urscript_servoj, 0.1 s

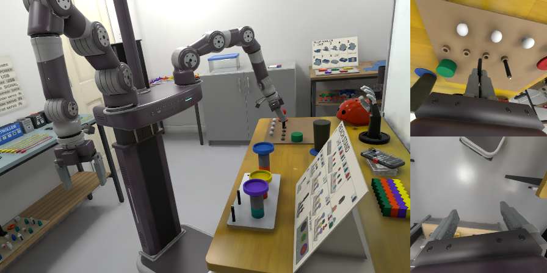R joints 66 29 10 133 -1 8 -13, 173 -443 983, 0 -1 -100, 78 62 -1, 94. L joints 65 70 7 86 -89 -16 47, 322 607 831, 37 14 -92, -35 94 0, 9. Torso joints 806. Base. Camera 931 -759 1364, -61 70 -37, 78 61 -13
servoj([1.1516, 0.5133, 0.1688, 2.3198, -0.0176, 0.1311, -0.2346]) # right
rq_move(0) # right
servoj([1.1366, 1.2222, 0.1247, 1.4959, -1.5563, -0.2816, 0.8152]) # left
rq_move(232) # left
set_torso([0.806])
set_base([0.000, 0.000, 0.0000])

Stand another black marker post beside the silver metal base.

servoj([1.1518, 0.5132, 0.1686, 2.3196, -0.0164, 0.1321, -0.2358]) # right
servoj([1.0641, 1.0312, 0.3853, 1.5295, -1.1479, -0.2867, 0.4605]) # left
rq_move(255) # left
set_base([0.000, 0.000, 0.0002])
